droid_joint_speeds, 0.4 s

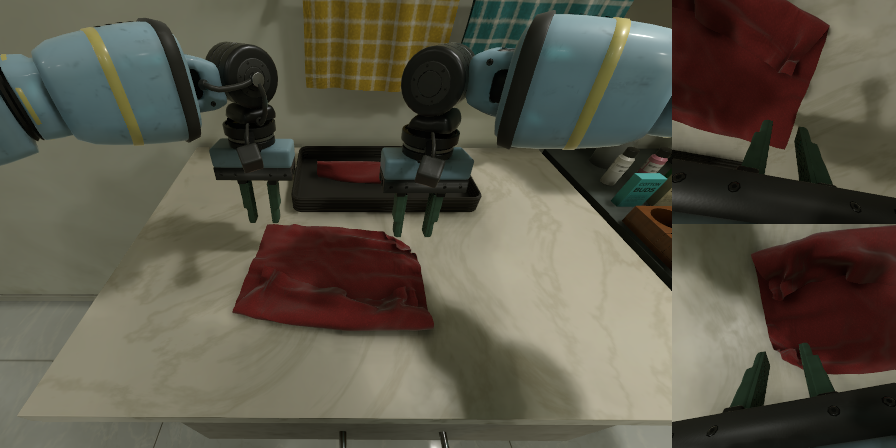R joints 141 24 -106 84 114 -88 57, 541 -118 884, -17 0 -99, 0 100 0, 35. L joints 138 20 -105 73 -68 91 -130, 579 120 876, -17 0 -99, 1 100 0, 27. Torso joints 300. Base. Head 0 45. Camera 228 0 1203, 71 0 -71, 0 -100 0

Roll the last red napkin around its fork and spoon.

[0.00, 0.00, -0.10, 0.11, -0.17, 0.24, 0.09, 0.65, -0.08, -0.07, -0.03, -0.13, -0.18, -0.18, -0.05, 0.76, 0.000, 0.000, 0.000, 0.000, 0.00, 0.00]
